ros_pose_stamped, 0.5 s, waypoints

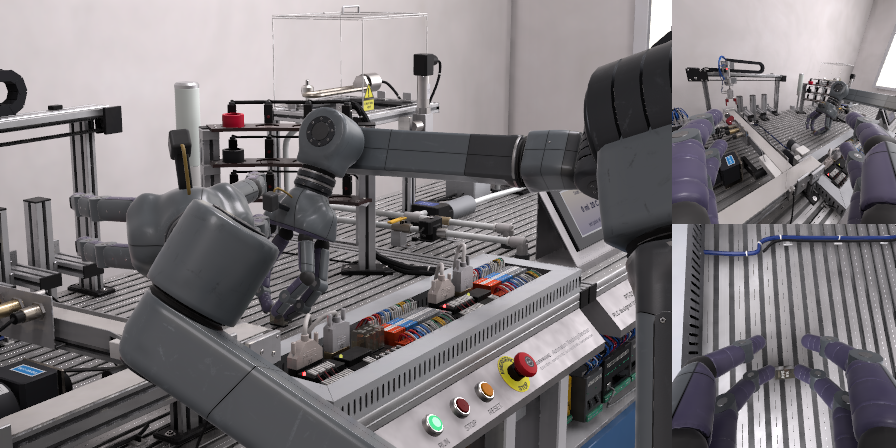R 800 -181 40, 12 42 -90, 99 -5 11, 44, tips 22 -32 176, 22 32 176, -22 21 176, -22 -21 176. L 567 252 285, 78 -62 -7, -62 -79 6, 151, tips 22 88 176, 22 -88 176, -22 -88 176, -22 88 176. Camera -191 1015 517, 57 -79 -22, -81 -59 -1
right_pose: {position: {x: 0.7995, y: -0.1813, z: 0.0399}, orientation: {x: -0.698, y: -0.680, z: -0.195, w: 0.112}}
right_gripper: {position: 0.0445}
right_thumb: {thumb_x: 0.0221, thumb_y: -0.0321, thumb_z: 0.1759}
right_index: {index_x: 0.0221, index_y: 0.0316, index_z: 0.1760}
right_middle: {middle_x: -0.0221, middle_y: 0.0211, middle_z: 0.1756}
right_ring: {ring_x: -0.0221, ring_y: -0.0207, ring_z: 0.1755}
left_pose: {position: {x: 0.5670, y: 0.2519, z: 0.2847}, orientation: {x: 0.698, y: -0.219, z: 0.637, w: 0.244}}
left_gripper: {position: 0.1513}
left_thumb: {thumb_x: 0.0221, thumb_y: 0.0876, thumb_z: 0.1759}
left_index: {index_x: 0.0221, index_y: -0.0877, index_z: 0.1758}
left_middle: {middle_x: -0.0221, middle_y: -0.0877, middle_z: 0.1758}
left_ring: {ring_x: -0.0221, ring_y: 0.0877, ring_z: 0.1758}

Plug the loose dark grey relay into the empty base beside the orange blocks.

right_pose: {position: {x: 0.7913, y: -0.1797, z: 0.0770}, orientation: {x: -0.698, y: -0.680, z: -0.195, w: 0.112}}
right_gripper: {position: 0.0449}
right_index: {index_x: 0.0221, index_y: 0.0321, index_z: 0.1758}
right_middle: {middle_x: -0.0221, middle_y: 0.0110, middle_z: 0.1722}
right_ring: {ring_x: -0.0221, ring_y: -0.0104, ring_z: 0.1719}
left_pose: {position: {x: 0.5668, y: 0.2518, z: 0.2848}, orientation: {x: 0.698, y: -0.219, z: 0.637, w: 0.244}}
